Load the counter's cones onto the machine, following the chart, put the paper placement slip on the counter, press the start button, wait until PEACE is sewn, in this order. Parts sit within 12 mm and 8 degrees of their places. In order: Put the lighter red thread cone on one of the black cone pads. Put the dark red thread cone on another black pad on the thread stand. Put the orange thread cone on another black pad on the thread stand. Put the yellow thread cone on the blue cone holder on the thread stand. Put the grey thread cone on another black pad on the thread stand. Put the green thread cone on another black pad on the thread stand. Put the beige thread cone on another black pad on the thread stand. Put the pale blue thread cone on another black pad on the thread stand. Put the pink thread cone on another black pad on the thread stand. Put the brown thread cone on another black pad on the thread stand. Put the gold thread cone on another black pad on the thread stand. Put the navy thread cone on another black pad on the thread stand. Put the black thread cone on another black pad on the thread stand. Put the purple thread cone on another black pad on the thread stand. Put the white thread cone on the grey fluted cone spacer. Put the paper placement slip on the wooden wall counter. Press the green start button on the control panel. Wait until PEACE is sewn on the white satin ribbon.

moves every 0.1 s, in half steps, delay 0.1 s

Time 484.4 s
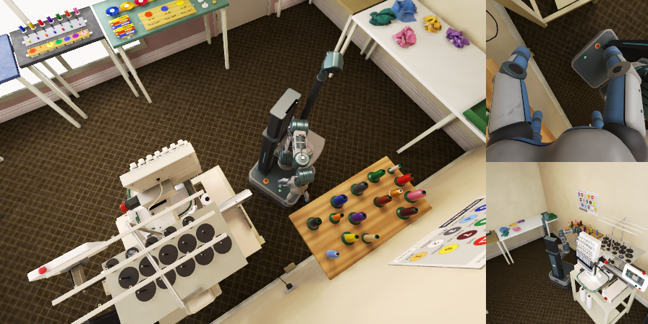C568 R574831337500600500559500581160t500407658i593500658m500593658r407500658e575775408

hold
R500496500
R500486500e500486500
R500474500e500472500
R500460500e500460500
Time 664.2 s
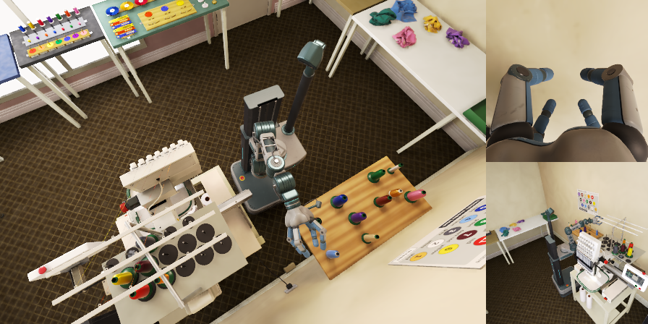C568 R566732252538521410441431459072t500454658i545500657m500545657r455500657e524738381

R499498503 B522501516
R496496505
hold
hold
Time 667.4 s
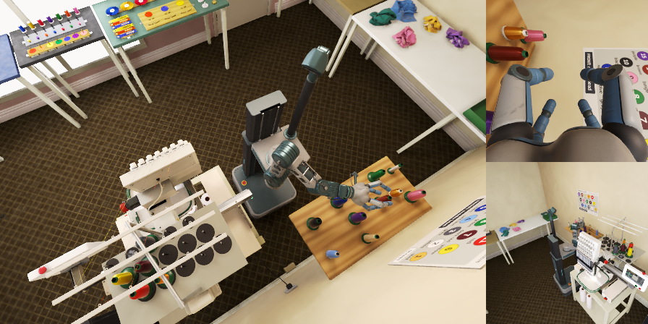C568 R668773315599510490500430429072t500454658i545500657m500545657r455500657e547737352

R571544599501480497500
R568544601500480496500
R565546601500482496500e572510482
R561544598500482496500
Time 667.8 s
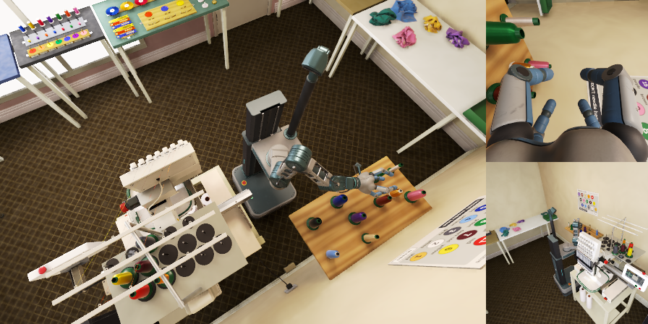C568 R683782336600507505508429430072t500454658i545500657m500545657r455500657e561737348

R550536589501484494500
R543532574502486496500
R533524555501490497500
R521514539499494498500
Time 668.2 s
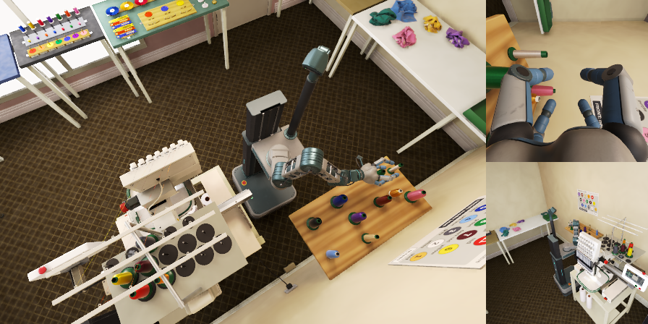C568 R694790354599504516514430430072t500454658i545500657m500545657r455500657e576740346

R509508521
hold
R499500498
hold
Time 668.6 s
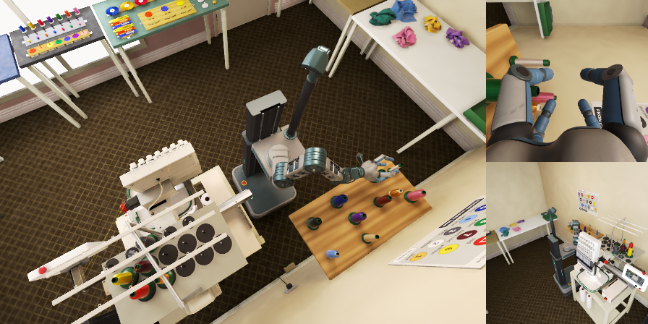C568 R696791358598504517515429431072t500454658i545500657m500545657r455500657e580741347

hold
R496514498
R493528497
R493542497502498499500
R493548497
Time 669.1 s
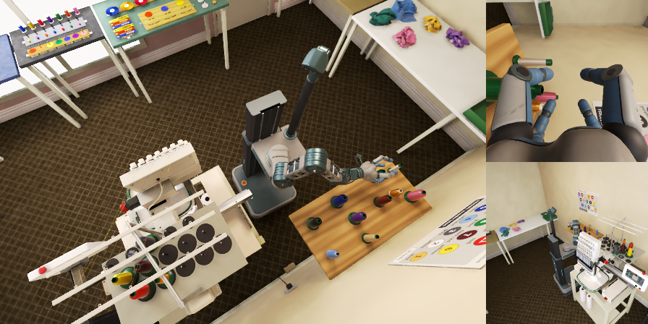C568 R695794357598504517515429431072t500454658i545500657m500545657r455500657e582742346

R496546498
R498538501
R499528503
R500518500
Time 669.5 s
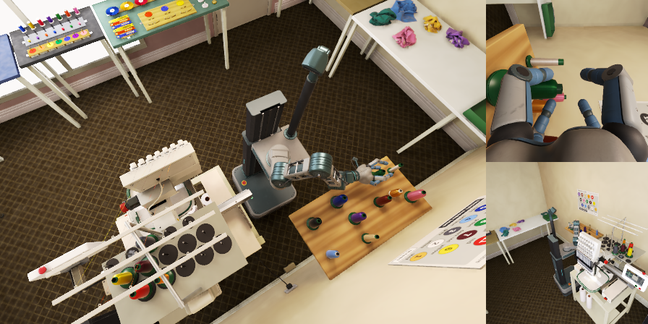C568 R694803357598503518515430431072t500454658i545500657m500545657r455500657e588747343

R499510498
R500502500
hold
Rt500506500i494500500m500494500r506500500
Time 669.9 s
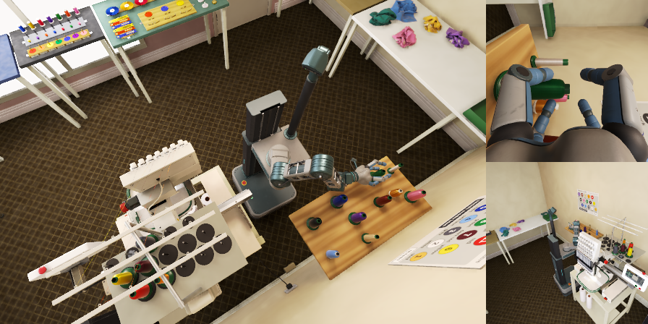C568 R694806357598503518515430431072t500454658i545500657m500545657r455500657e590748342

Rt500512500i488500500m500488500r512500500
Rt500512500i488500500m500488500r512500500
Rt500513500i488500500m500488500r512500500
Rt500502499i494500500m500494500r502500499
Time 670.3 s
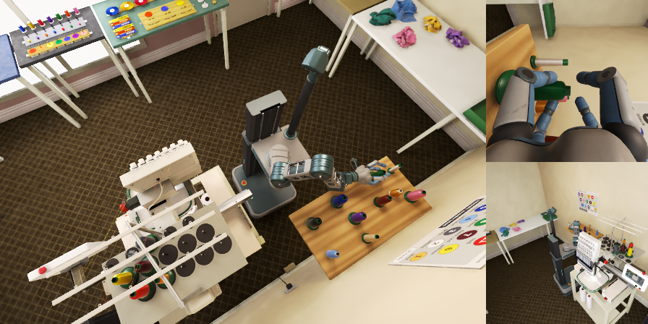C568 R694806357598503518515430431053t500463658i535500657m500535658r462500658e590748342

Rt500505498i495500498m500495498r509500497
Rt500509495i491500495m500491495r517500493
Rt500513495i487500493m500487493r522500492
Ri489500495m500489495
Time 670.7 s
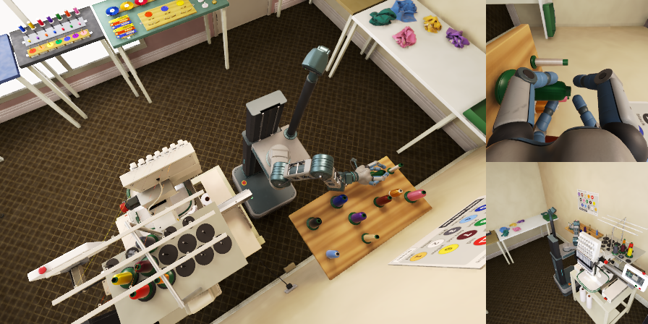C568 R694806357598503518515430431045t500464658i528500656m500528656r462500658e590748342

Ri494500497r520500493
Ri498500500m500498500
Rm500499500
hold
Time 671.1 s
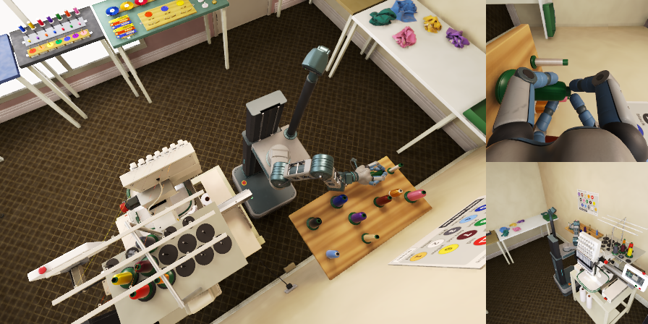C568 R694806357598503518515430431036t500465657i519500652m500520652r463500658e590748342

hold
R500492500
R500482500
R498468501
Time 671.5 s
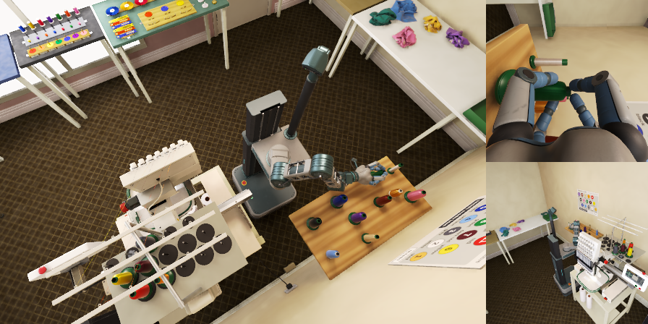C568 R694805357598503518515429431037t500465657i519500652m500521652r463500658e590748343

R498456501
R500440500
R500430500
R499420498
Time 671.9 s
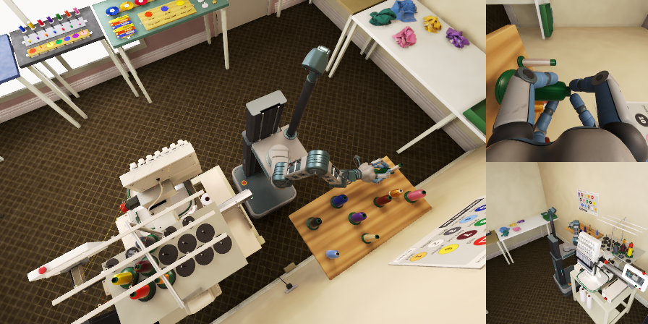C568 R694794357598503518515430431037t500465657i519500652m500521652r463500658e584743345

R500412500
R500416500
R500426500i499500499m499498499
R500444500
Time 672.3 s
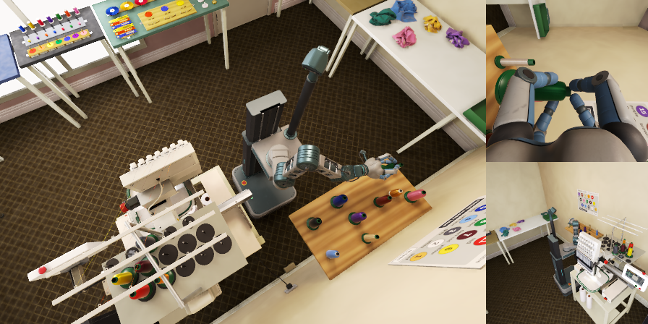C568 R694777357598503518515430431037t500465657i519500652m500521652r463500658e572738349

R500460500
R500478500
hold
hold
